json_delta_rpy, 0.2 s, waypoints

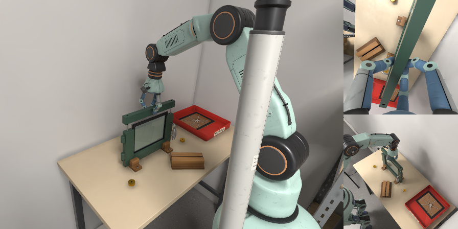R 502 139 1014, -5 5 -100, 99 13 -4, 15, tips 0 -21 146, 12 9 142, 4 9 143. Base. Camera -270 519 1450, 75 -47 -46, -48 -87 11

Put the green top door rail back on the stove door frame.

{"arm": {"position": {"x": -0.5, "y": 0.9, "z": 0.0}, "rotation": {"roll": 0.1, "pitch": 0.1, "yaw": 0.0}, "grip": 0.31, "thumb": {"thumb_x": 0.0, "thumb_y": 41.7, "thumb_z": -31.7}, "index": {"index_x": -36.2, "index_y": -21.6, "index_z": -36.7}, "middle": {"middle_x": 33.1, "middle_y": -30.5, "middle_z": -52.5}}, "base": {"forward": 0.0, "left": 0.1, "turn_left": 0.0}}
